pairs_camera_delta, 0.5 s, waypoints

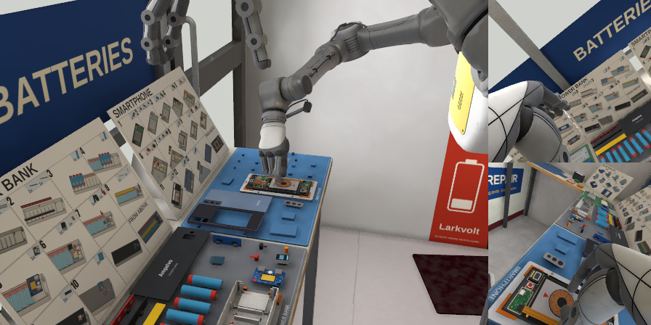R 100 43 1229, 17 92 35, -31 39 -87, 11, tips 16 31 122, 18 69 124, 7 47 80, -11 43 71. L -36 -127 540, 1 90 43, 96 11 -25, 104, tips 9 10 133, 25 -112 135, 6 -113 135, -11 -113 131. Base. Camera 1464, -1 -90 -43

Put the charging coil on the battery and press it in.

R: position x=+5 y=+6 z=+2 grip=-7 thumb thumb_x=+1 thumb_y=+5 thumb_z=+0 index index_x=+1 index_y=-4 index_z=+0 middle middle_x=+0 middle_y=+0 middle_z=+1 ring ring_x=+1 ring_y=+0 ring_z=+0 | L: position x=+0 y=+0 z=+0 | base forward=+0 left=+0 turn_left=+0.0
